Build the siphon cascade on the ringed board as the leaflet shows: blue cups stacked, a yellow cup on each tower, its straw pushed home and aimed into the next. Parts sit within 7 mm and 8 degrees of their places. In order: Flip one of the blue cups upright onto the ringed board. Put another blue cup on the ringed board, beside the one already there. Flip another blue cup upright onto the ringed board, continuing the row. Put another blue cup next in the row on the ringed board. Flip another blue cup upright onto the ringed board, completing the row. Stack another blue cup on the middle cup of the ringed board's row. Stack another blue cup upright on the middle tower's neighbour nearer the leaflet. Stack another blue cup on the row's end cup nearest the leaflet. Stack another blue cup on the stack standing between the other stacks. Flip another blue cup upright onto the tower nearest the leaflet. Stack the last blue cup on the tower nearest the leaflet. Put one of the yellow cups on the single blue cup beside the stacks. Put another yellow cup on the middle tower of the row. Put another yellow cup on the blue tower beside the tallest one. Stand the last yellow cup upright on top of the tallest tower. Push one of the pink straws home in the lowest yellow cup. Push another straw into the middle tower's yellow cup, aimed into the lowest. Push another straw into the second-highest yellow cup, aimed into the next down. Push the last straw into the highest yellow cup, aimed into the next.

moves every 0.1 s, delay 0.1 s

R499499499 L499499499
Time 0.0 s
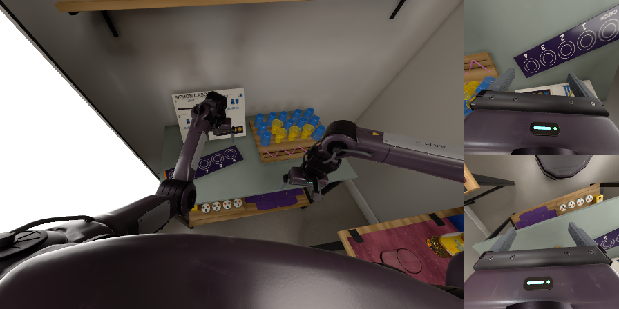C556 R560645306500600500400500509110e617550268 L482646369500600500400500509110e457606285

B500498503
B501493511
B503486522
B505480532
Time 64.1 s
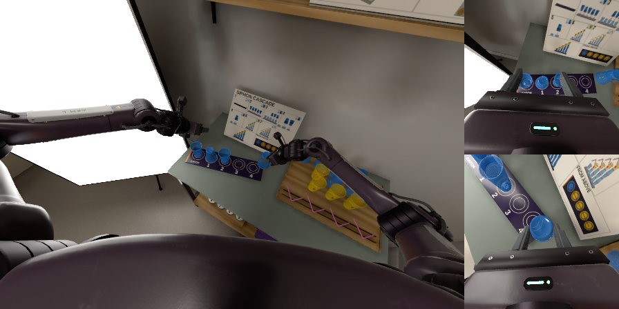C556 R538667358464584541575500566048e599597264 L457626374525573563593499463078e383546287

R449502500500499500500e469511515 L471460499503500499500
R456504501 L475465499503501499500
R471507502 L483474500504501499500
R487509503 L491484499505501498500
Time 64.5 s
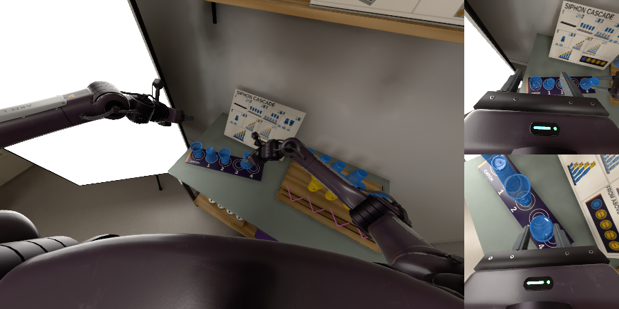C556 R516668359464584541575500566048e587602270 L445609374527570567593499463078e375544273

R497506502 L497491499
hold
hold
hold
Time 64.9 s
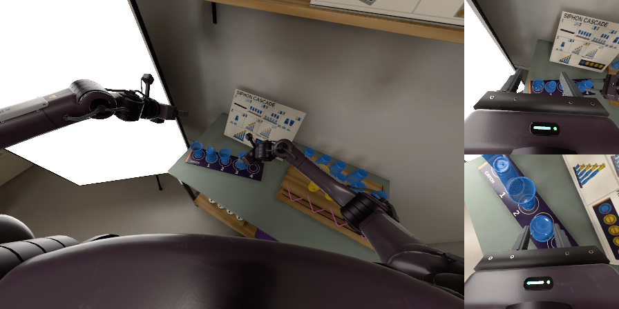C556 R512671360464584541575500566048e584603271 L442605374529566569592499462078e373544269

hold
hold
L502500499
R502500499
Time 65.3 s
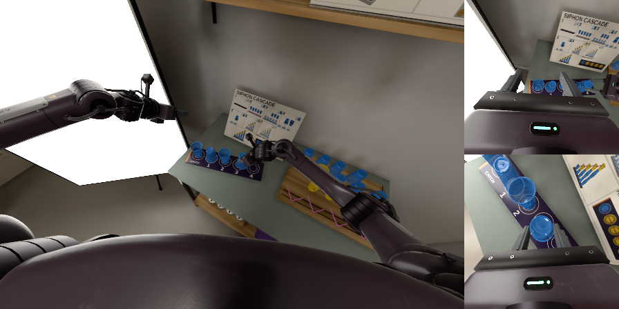C556 R512671360464584541575500566048e584603271 L442605374529566569592499462078e373544269

R503500499
hold
hold
hold
R498503502
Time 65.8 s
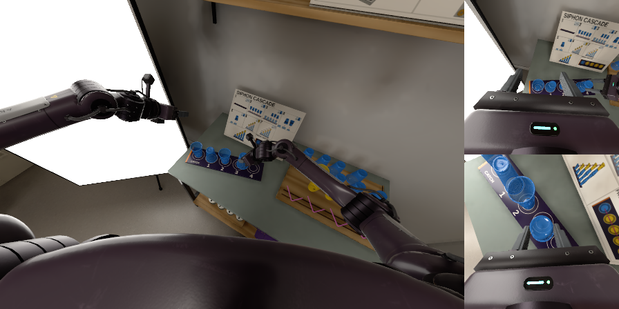C556 R512671360464584541575500566048e584603271 L442605374529566569592499462078e373544269

R495507506
R492511509
R491513511
R493513508
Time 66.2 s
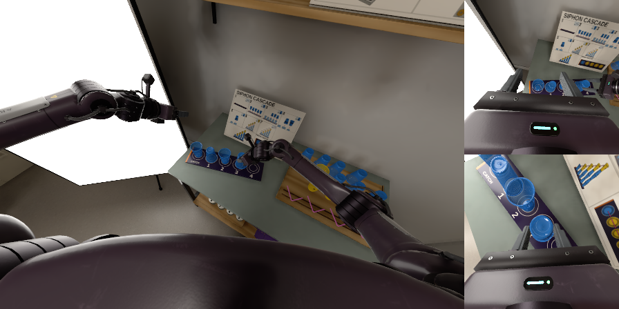C556 R510674363464584541575500567048e581603274 L442605374529566569592499462078e373544269

R497513504
R500510500
R500505499
R501503498
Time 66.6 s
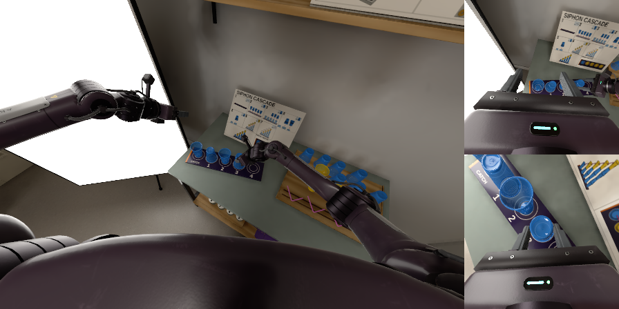C556 R508680365464584541575500567048e576603276 L442605374529566569592499462078e373544269

R501502498500500501512
hold
hold
hold
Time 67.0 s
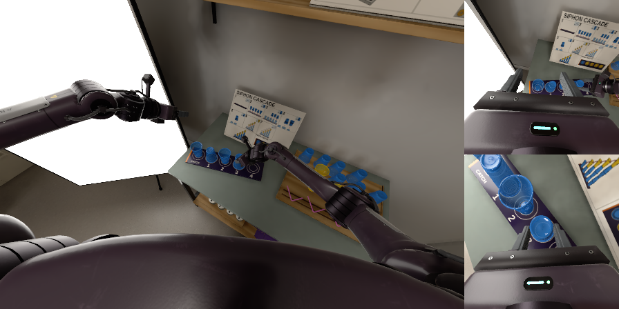C556 R508681365463584541575500567048e576604276 L442605374529566569592499462078e373544269

hold
R501499499
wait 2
R501496499
R501493499
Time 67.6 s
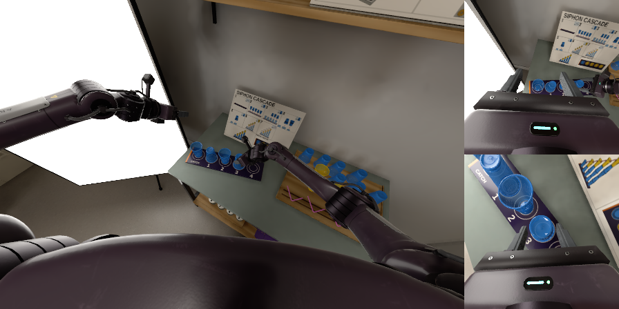C556 R508681365463584541575501567060e576604276 L442605374529566569592499462078e373544269

R501485499
R504478499500501499500
R517472500500508499500
R532471500500516499500e518500489
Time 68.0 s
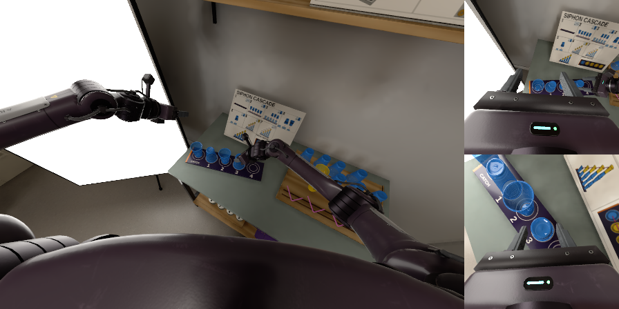C556 R508675365464584541575500566060e578603275 L442605374529566569592499462078e373544269

R546479499500518499500e521501485
R554489499500518499500e522499484
R557495498500517499500e523498483
R556497498501515499500e522496483
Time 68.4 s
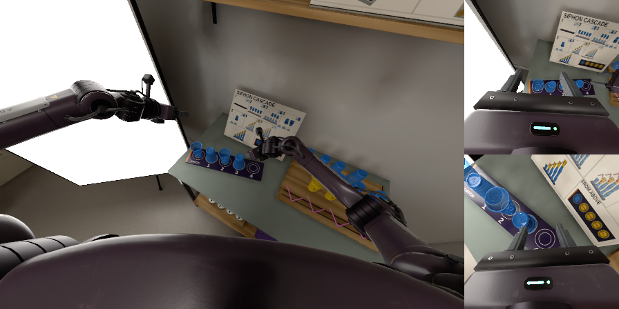C556 R527666366477584549589499545060e588603269 L442605374529566569592499462078e373545269

R556498498502514499500e521495483
R557498497502514500500e521494483
R557499497502513500500e519494483
R556500497502513500500
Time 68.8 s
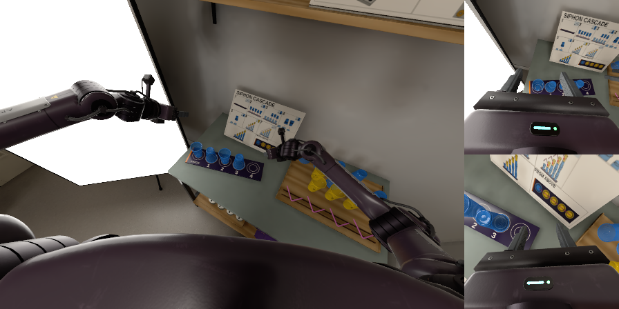C556 R551666365489583554597497524060e599600260 L442605374529566569592499462078e373545269

R556500497502513500500
R556500496503512500500
R556500497503512500500
R556500497503512500500
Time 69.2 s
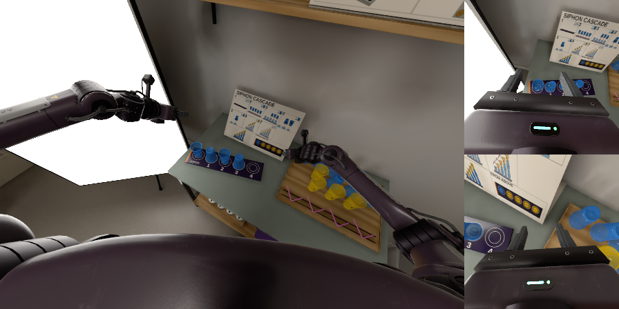C556 R576666364500581558600497505060e606597252 L442605374529566569592499462078e373545269

R556500497504512500500
R557501496504512500500
R556500496504512500500
R554501496504512500500
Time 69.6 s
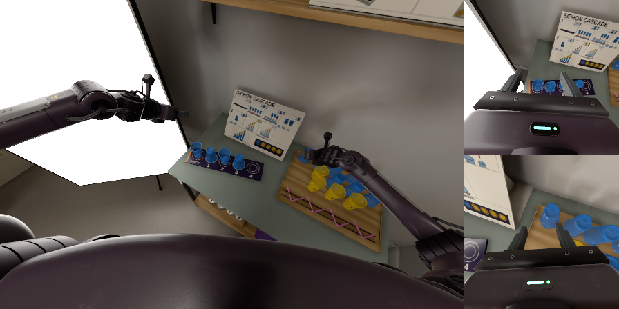C556 R601666363511578561599498486060e612593247 L442605374529566569592499462078e373545270

R550504497504510501500e501501496
R543506498503507501500
R527509498502504500500
R512509499
